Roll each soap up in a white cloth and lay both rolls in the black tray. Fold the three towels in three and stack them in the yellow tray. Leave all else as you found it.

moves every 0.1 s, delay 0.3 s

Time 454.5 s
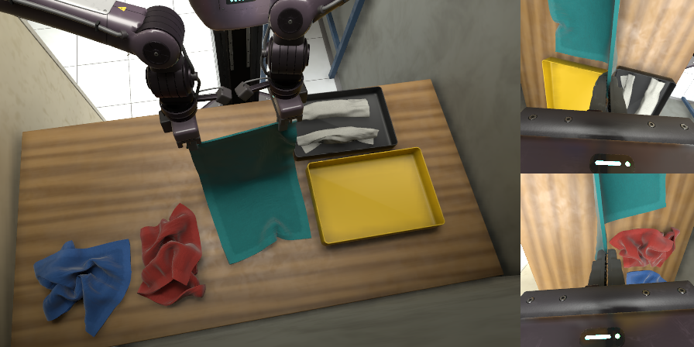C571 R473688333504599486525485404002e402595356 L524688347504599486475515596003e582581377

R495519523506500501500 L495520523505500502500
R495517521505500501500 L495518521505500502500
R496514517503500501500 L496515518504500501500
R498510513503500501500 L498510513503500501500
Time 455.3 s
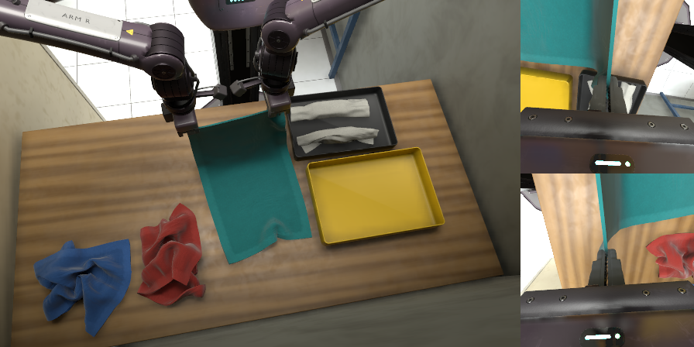C571 R469703350501600499525499403002e402604351 L520703363500600499475501597003e580590370

hold
L501500501
hold
R501500501
hold
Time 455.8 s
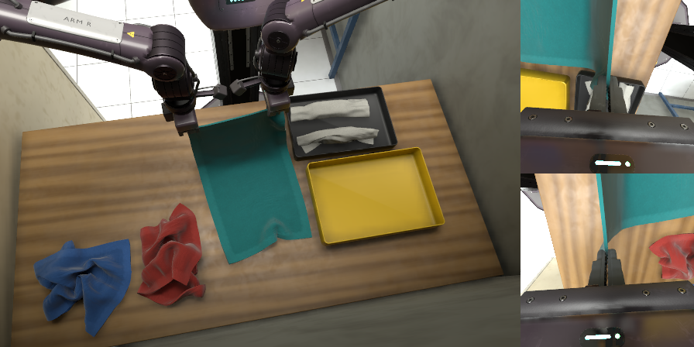C571 R469704350500600500525500403002e402605351 L520704364500600499475501597003e579590370

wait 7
R500501502 L500501503
R500504504 L500504505
R499508507e500509497 L499508508
R499511509e499515496 L499511510501500500500
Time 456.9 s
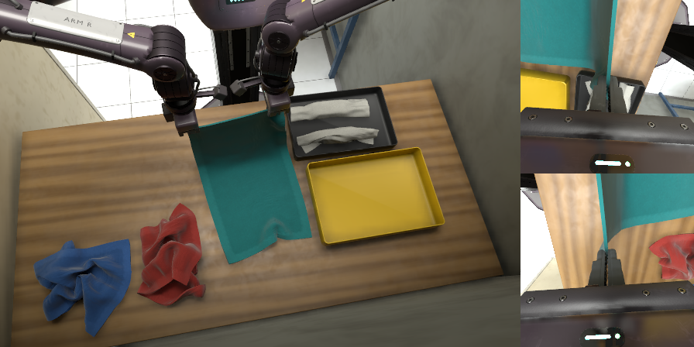C571 R469704350500600500525500403002e402605351 L520704363500600499475501597003e579590370

R499513509e501513495 L499513509
R500514506501500501500e503510493 L499514507501500500500
R502513500502500501500e505511493 L502514501502500501500
R504512495503500501500e505513493 L504512496503500501500
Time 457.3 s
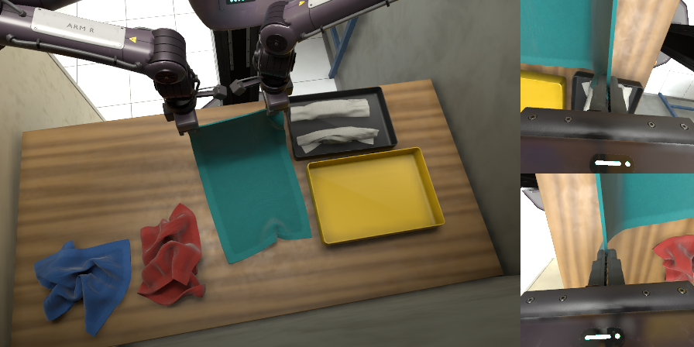C571 R468708353500600500525500403002e402610350 L519708367500600500475500597003e577593368

R506510490504500501500 L505510490503500501500
R506510486504500501500 L506511486504500501500
R506511484504500501500 L506511484504500501500
R506512486504500501500 L506511485504500502500
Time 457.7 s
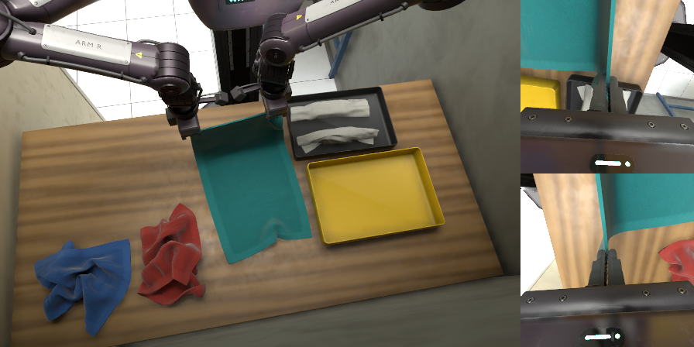C571 R469714352499600504525504403002e404614346 L520714366500600503475497597003e578597366

R506512486503500501500 L506512486504500502500e500508497
R505512486503500501500 L505513487504500501500
R505512486504500501500 L505513486504500501500
R505513486504500501500 L506513486504499501500
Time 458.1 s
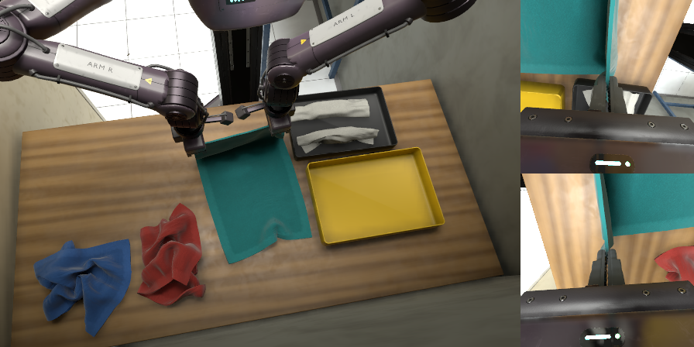C571 R471720344498599510525510404002e409616342 L522719358497599510475490596003e579601365

R506513487504500501500 L505513487504500501500
R505514488504500501500 L505514488503500501500e499518495
R505515488504500501500 L505515488503500502500e504524496
R505515489504500501500 L505516489504500502500e503526496
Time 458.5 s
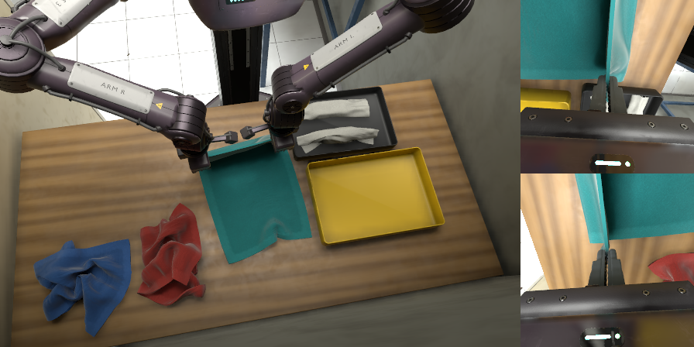C571 R473726337496599516525516405002e415619338 L524726351496599516475483595003e578607363

R504515489504500501500 L505516489504500501500e500525496
R504516489503500501500 L504516490504500501500e495523496
R504516490503500502500 L504516490504500501500e494522496
R504516490504500502500 L504516490504500501500e494524496
